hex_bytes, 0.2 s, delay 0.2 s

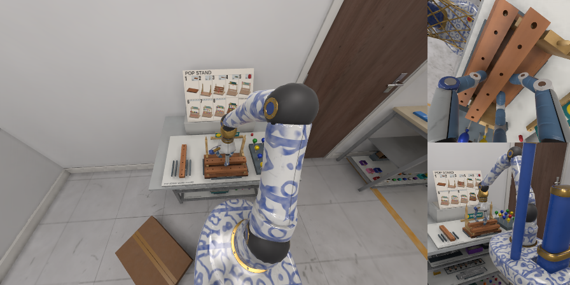R 63 655 432, -1 100 -8, -6 8 100, 43, tips 0 -33 146, 21 18 145, -21 17 145. Base. Camera 738, 0 77 64, 100 0 0

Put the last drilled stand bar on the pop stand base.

8027F77978007FE7E49078008008007F07FF80080C7FF7F9800800800
